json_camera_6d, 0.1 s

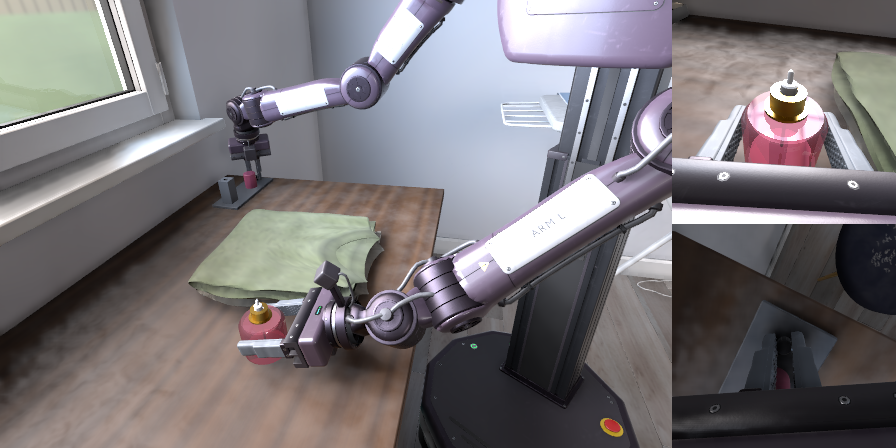R -240 -144 1157, 2 76 65, 97 -17 15, 13. L -113 154 576, -91 15 38, 26 -49 83, 67. Base. Camera 449, -7 -87 -49
{"right": {"position": [-0.240, -0.144, 1.157], "rotation": [-0.225, -0.633, 0.740, 0.974, -0.165, 0.154], "gripper": 0.013}, "left": {"position": [-0.113, 0.154, 0.576], "rotation": [-0.311, -0.858, -0.409, 0.262, -0.491, 0.831], "gripper": 0.067}, "base": [0.000, 0.000, 0.000]}

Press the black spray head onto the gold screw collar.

{"right": {"position": [-0.241, -0.159, 1.149], "rotation": [-0.225, -0.633, 0.740, 0.974, -0.165, 0.155], "gripper": 0.000}, "left": {"position": [-0.113, 0.154, 0.576], "rotation": [-0.311, -0.858, -0.408, 0.262, -0.490, 0.832], "gripper": 0.057}, "base": [0.000, 0.000, 0.000]}
